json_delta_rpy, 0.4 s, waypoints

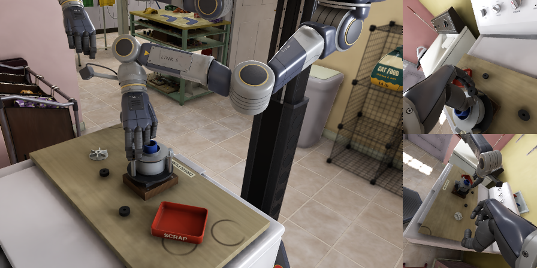R 480 -327 273, 0 0 -100, 22 98 0, 16, tips 17 25 107, 17 68 108, 6 43 74, -10 40 66, -22 39 60. L 555 1 143, 0 1 -100, -46 -89 0, 19, tips 15 -29 124, 24 -63 125, 6 -63 125, -10 -43 56, -22 -41 51. Base. Camera 913 550 567, -64 -59 -49, -71 70 7

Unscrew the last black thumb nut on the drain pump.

{"right": {"position": {"x": -0.2, "y": 0.5, "z": 0.1}, "rotation": {"roll": -0.1, "pitch": 0.0, "yaw": 0.0}, "thumb": {"thumb_x": 0.0, "thumb_y": -0.6, "thumb_z": 0.0}, "index": {"index_x": -0.2, "index_y": -0.1, "index_z": 0.2}, "middle": {"middle_x": 0.0, "middle_y": -0.2, "middle_z": 0.2}, "ring": {"ring_x": -0.8, "ring_y": 0.0, "ring_z": 0.1}, "little": {"little_x": 0.6, "little_y": -0.3, "little_z": 0.2}}, "left": {"position": {"x": 1.6, "y": 0.4, "z": 1.9}, "rotation": {"roll": -0.3, "pitch": 0.0, "yaw": -37.1}, "grip": 0.27, "thumb": {"thumb_x": 0.0, "thumb_y": 3.3, "thumb_z": -0.2}, "index": {"index_x": -0.7, "index_y": -3.4, "index_z": -0.1}, "middle": {"middle_x": -0.5, "middle_y": -3.4, "middle_z": -0.2}, "ring": {"ring_x": -0.2, "ring_y": 0.5, "ring_z": -0.4}, "little": {"little_x": -0.1, "little_y": -1.1, "little_z": -1.1}}, "base": {"forward": 0.1, "left": -0.1, "turn_left": 0.0}}
